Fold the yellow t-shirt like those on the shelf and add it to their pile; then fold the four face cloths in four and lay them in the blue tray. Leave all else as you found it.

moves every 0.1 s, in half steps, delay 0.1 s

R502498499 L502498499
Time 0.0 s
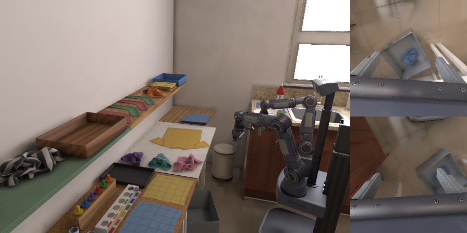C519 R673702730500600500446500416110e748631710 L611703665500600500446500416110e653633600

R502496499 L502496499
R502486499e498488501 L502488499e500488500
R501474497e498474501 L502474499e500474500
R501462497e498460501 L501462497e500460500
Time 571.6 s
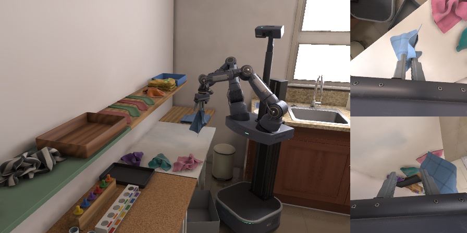C519 R547672765470574441581488443048e622584828 L550651714500600500417500444009e628579715

R505526491480474515500
R505526491480472515500
R503526492480472515500
R504526494480474515500
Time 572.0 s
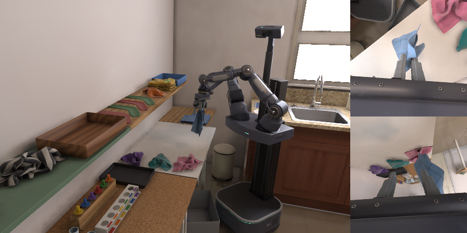C519 R547678763477560423593491465048e622606840 L550651714500600500417500444009e628579715

R506526493478474516500
R506526493478474516503
R506526493480474515500
R505520496483478512500
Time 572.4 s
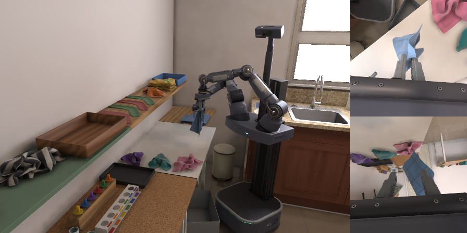C519 R548684762486545412599497483049e621627844 L550651714500600500417500444009e628579715

R505510496492488506500
R504502498
hold
R502498499500500500500
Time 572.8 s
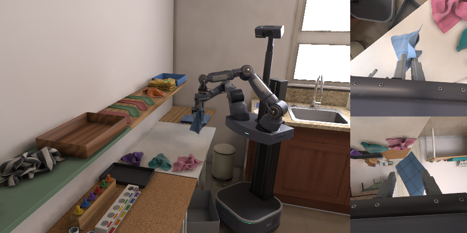C519 R548686762490541409599499489051e620632845 L550651714500600500417500444009e628579715

hold
hold
hold
hold
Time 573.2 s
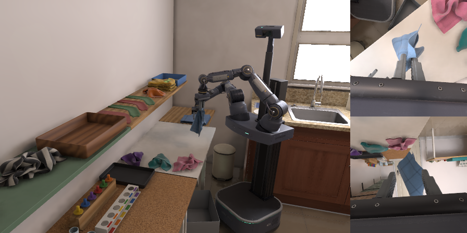C519 R548686762490541409599499489051e620632845 L550651714500600500417500444009e628579715

R500498500
hold
hold
hold
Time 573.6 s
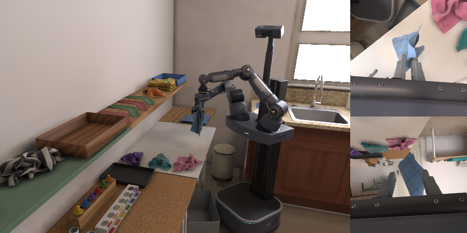C519 R548686762490541409599499489051e620632845 L550651714500600500417500444009e628579715

hold
hold
hold
hold
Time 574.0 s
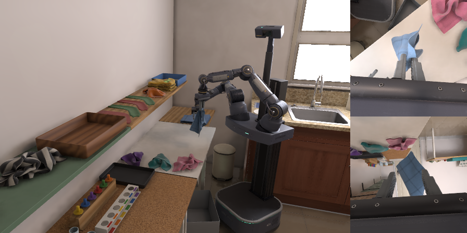C519 R548686762490541409599499489051e620632845 L550651714500600500417500444009e628579715

hold
hold
R506498493 L502498499500516500500
R508498488 L500498500500532500500
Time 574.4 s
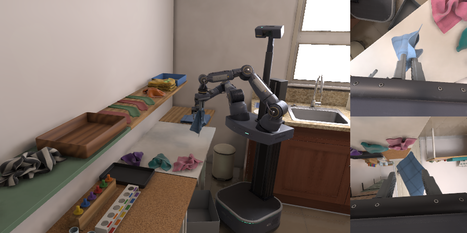C519 R548685761490541409599499489051e620632845 L550651714500600500413500450009e628579715

R508496483503498501500 L497498499500538500500
R506496484 L496500500500538500500
R508494483 L496500502500540500500
R509496485 L498498501500540500500
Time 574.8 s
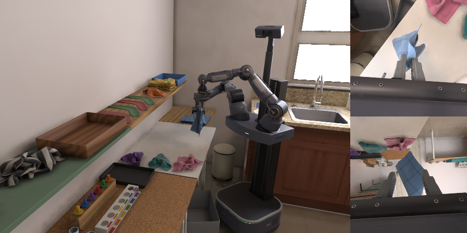C519 R549685758491542410599500490051e619631845 L549651714500600500403500476009e626578712

R509496485 L500498500501538502500e496500495
R508496483502500499500 L498498501501538502500
R508496483e490488498 L498498501500538500500
R508496483 L498498501500540500500
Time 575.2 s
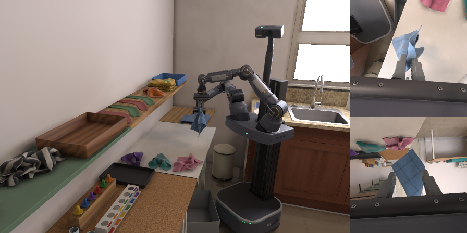C519 R550685755491543410599499490051e618629844 L548651715500600500400500503009e625578710

R508496483 L497498499500540500500
R508494483503498501500 L498498501501540502500
R507496486 L498498501500538500500
R508496483503498501503 L498498501500538500500
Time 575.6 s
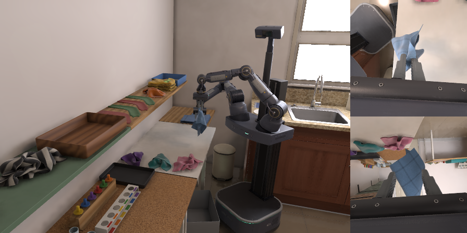C519 R551684752492544410600500491051e617628844 L547651715500600500404500528009e624578708

R508496483 L497498499500540500500e493500499
R508494483 L498500501501540502500
R509496485 L498500501500540500500
R509496485502500499500 L498500501500538500500
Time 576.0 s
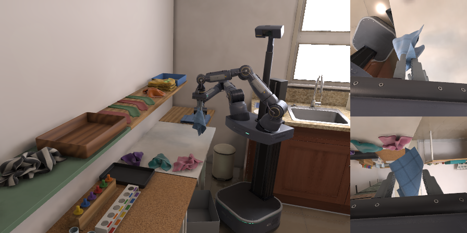C519 R553683749492544411600500491054e615627844 L546651715500600500417500556009e623578707

R508496483 L498498501500538500500
R508496483 L498498501501538502500
R508496483 L498498501500540500500
R509496485503498501500 L498498501500538500500
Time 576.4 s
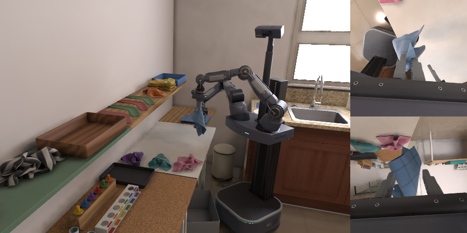C519 R554683746492545411600500491054e614626844 L545651715500600500433500575009e622578704

R509496485 L498498501500538500500
R508496483 L498498501501540502500
R508496483 L499498498501540502500e497504497
R508496483502500499500 L500498500500540500500
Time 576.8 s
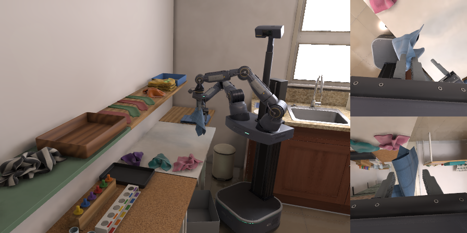C519 R555682743493546411600500492054e612625843 L544651716500600500457500590010e621578703

R509494485 L498498501500538500500
R509494485 L498498501500538500500
R508496483 L498498501500538500500
R506496484502498499500 L498498501500536500500
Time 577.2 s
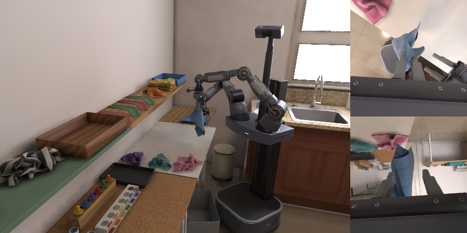C519 R556682739493547412600499492054e610623843 L543650716500600500486500599010e619579701

R507496491 L500500500500524500500
hold
hold
hold
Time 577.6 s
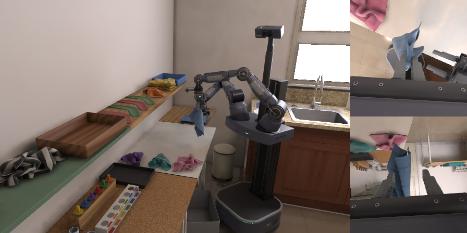C519 R557682739494547412600499493054e609622842 L543651716500600500493500600010e619579700

hold
hold
hold
L504496498
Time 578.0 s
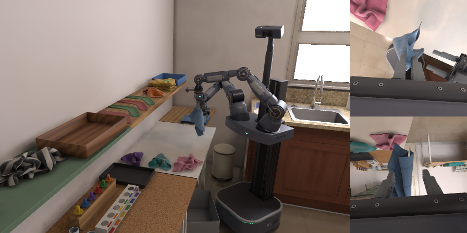C519 R557682739494547412600499493054e609622842 L543651716500600500493500600010e619579700

hold
hold
hold
hold
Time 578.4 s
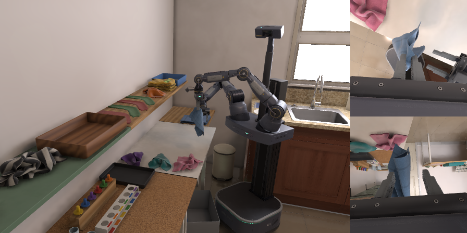C519 R557682739494547412600499493054e609622842 L543650716500600500493500600010e619579700

hold
hold
hold
hold
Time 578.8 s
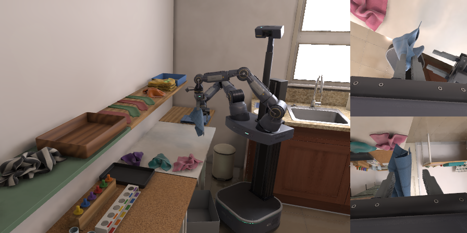C519 R557682739494547412600499493054e609622842 L543650716500600500493500600010e619579700

hold
hold
hold
hold
hold
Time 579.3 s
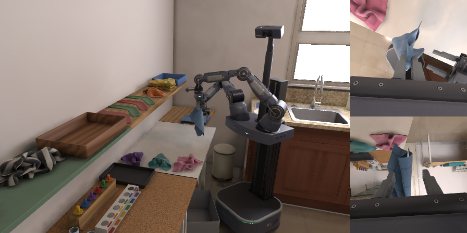C519 R557682739494547412600499493054e609622842 L543650716500600500493500600010e619579700

hold
hold
hold
hold
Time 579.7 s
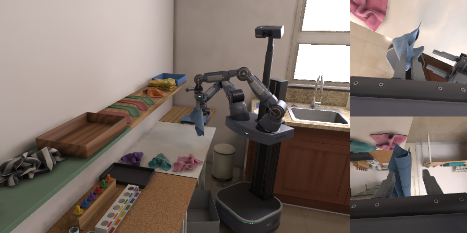C519 R557682739494547412600499493054e609622842 L543650716500600500493500600010e619579700

hold
hold
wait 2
R493500505501486502500
R486500513499470503497
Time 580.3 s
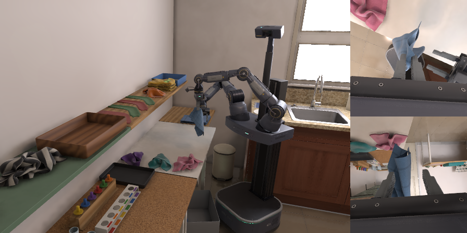C519 R557682739495547412600499493054e608623842 L543650716500600500493500600010e619579700

R481498517498462501500
R483498516499462498500
R483498516502462499500
R484500513500462500500
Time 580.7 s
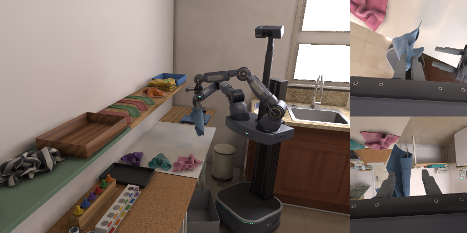C519 R552682742517547413598499519051e597627840 L543650716500600500493500600010e619579700

R486502497500462500500
R491506478500460500496e419516463
R492506466501458502500
R492506466501460502500
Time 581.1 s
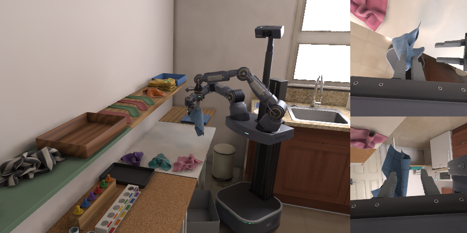C519 R549683740544547423587499549047e581631832 L543650716500600500493500600010e619579700

R493504468500460500500
R494504470500462500500
R496502480500476500500
R501500491500490500497
